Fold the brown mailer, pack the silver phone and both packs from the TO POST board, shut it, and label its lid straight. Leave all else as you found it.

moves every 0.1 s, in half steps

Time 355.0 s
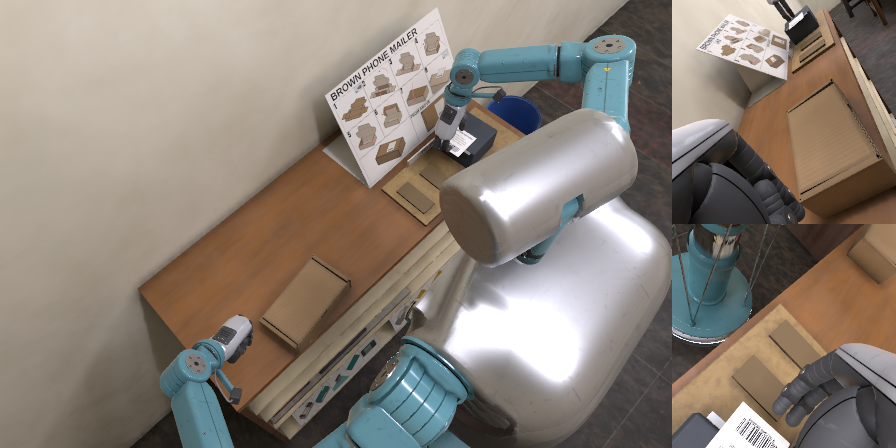C561 R557772460529591530437542434044t515517625i521576625m504576625e619693442 L432769328504600508463509408000t521456580i517452625m507457574e454710243

R497550498
R500536500
R500532500500500500500
R504522505
R510510510
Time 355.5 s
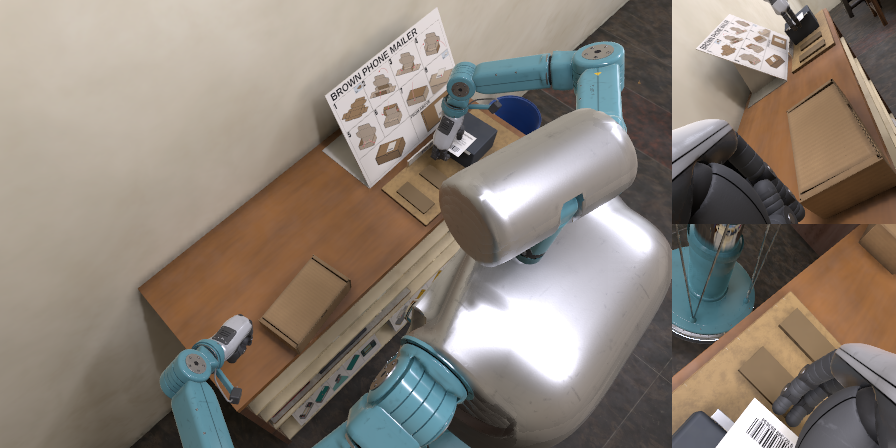C561 R557780461529591530438542434044t515517625i521576625m504576625e616697442 L432769328504600508463509408000t521456580i517452625m507457574e454710243

R514502515
R513500514t500503500i500497500m500497500
Rt500504500i500498500m500499500
R500498500t500509499i500495500m500498500
Rt500504500m500496500
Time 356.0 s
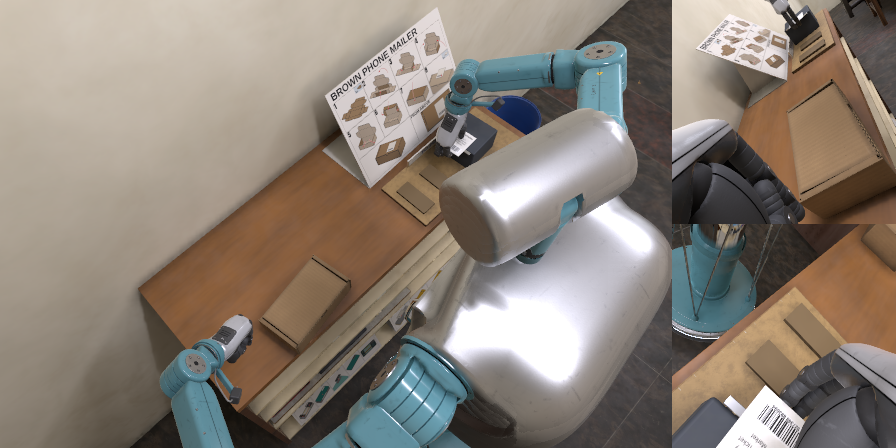C561 R559780463529591530437542434035t515523624i521572625m504574625e617697441 L432769328504600508463509408000t521456580i517452625m507457574e454710243

R498496496t500503500m500498500
R498494496i500498500m500498500
R497494498t500504500i500495500m500495500
R497494498t500504500
R497494498t500505500i500495500m500495500
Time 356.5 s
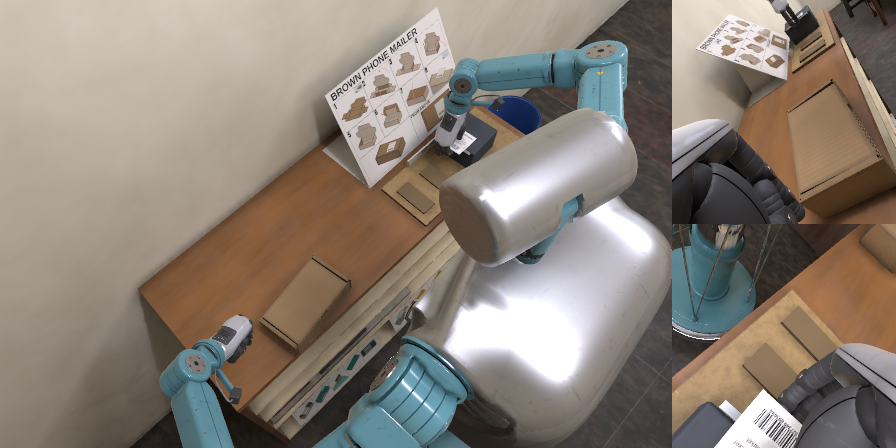C561 R559779462529591530437542434025t515527624i521566625m504568625e617696442 L432769328504600508463509408000t521456580i517452625m507457574e454710243

R498492499t500504500i500495500m500495500
R499494497t500504500i500495500m500495500
R499494497t500504500i500495500m500495500
R498496499t500505500i500495500m500495500
R497496498t500505500i500495500m500495500
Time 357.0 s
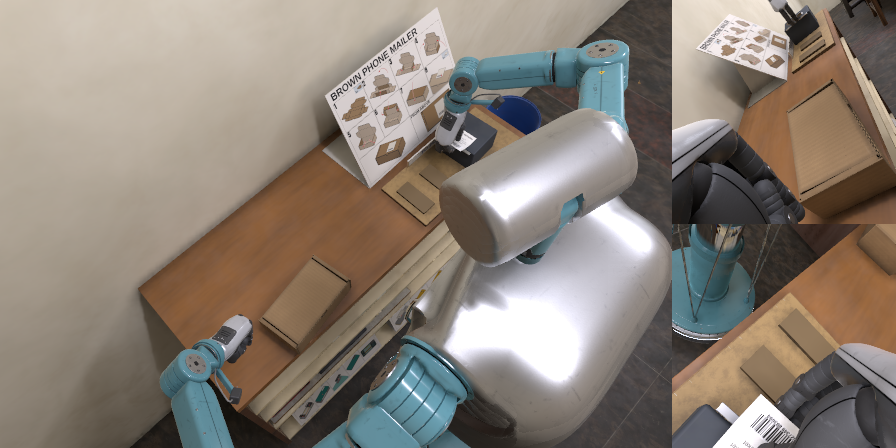C561 R558777462529591531437542434010t516534625i521559626m504560625e617696442 L432768328504600508463509408000t521456580i517452625m507457574e454710243

Rt500505500i500494500m500495500
R498498496t500505500i500494500m500495500
R498500496t499505500i500494500m500495500
Rt499505500m500495500
Rt500504498i500496498m500499499
